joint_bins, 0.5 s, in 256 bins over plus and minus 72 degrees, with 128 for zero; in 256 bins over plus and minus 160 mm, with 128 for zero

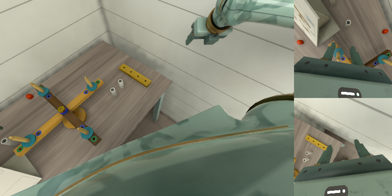R joints 79 83 -76 134 90 -98 -77, 412 -380 317, 47 -17 -86, -35 -94 -1, 68. L joints 50 76 -60 118 94 -111 -31, 382 441 204, 9 31 -95, 95 -30 0, 46. Torso joints 420. Base. Camera 99 -25 638, 43 -18 -89, -39 -92 0

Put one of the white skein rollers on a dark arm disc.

128 128 128 128 128 128 128 159 129 118 125 104 128 120 154 108 128 128 128 128
